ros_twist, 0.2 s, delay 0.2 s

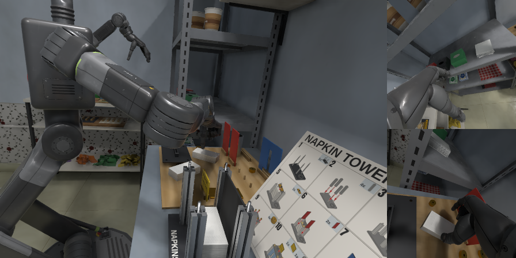R 501 -157 85, 11 8 -99, 79 60 14, 44, tips 15 6 125, 15 87 125, 6 44 74, -10 40 67, -21 39 60. L 340 427 399, 0 0 -100, -100 0 0, 96, tips 15 12 123, 21 -106 124, 4 -106 125, -13 -107 122, -28 -104 102. Base. Camera 39 -859 399, 46 83 -30, 88 -46 9

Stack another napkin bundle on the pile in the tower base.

right_twist: {linear: {x: 0.000, y: 0.000, z: 0.000}, angular: {x: 0.00, y: 0.00, z: 0.00}}
right_gripper: {position: 0.044}
right_thumb: {thumb_x: 0.000, thumb_y: 0.000, thumb_z: 0.000}
right_index: {index_x: 0.000, index_y: 0.000, index_z: 0.000}
right_middle: {middle_x: 0.000, middle_y: 0.000, middle_z: 0.000}
right_ring: {ring_x: 0.000, ring_y: 0.000, ring_z: 0.000}
right_little: {little_x: 0.000, little_y: 0.000, little_z: 0.000}
left_twist: {linear: {x: 0.000, y: 0.000, z: 0.000}, angular: {x: 0.00, y: 0.00, z: 0.00}}
left_gripper: {position: 0.096}
left_thumb: {thumb_x: 0.000, thumb_y: 0.000, thumb_z: 0.000}
left_index: {index_x: 0.000, index_y: 0.000, index_z: 0.000}
left_middle: {middle_x: 0.000, middle_y: 0.000, middle_z: 0.000}
left_ring: {ring_x: 0.000, ring_y: 0.000, ring_z: 0.000}
left_little: {little_x: 0.000, little_y: 0.000, little_z: 0.000}
cmd_vel: {linear: {x: 0.000, y: 0.000}, angular: {z: 0.00}}
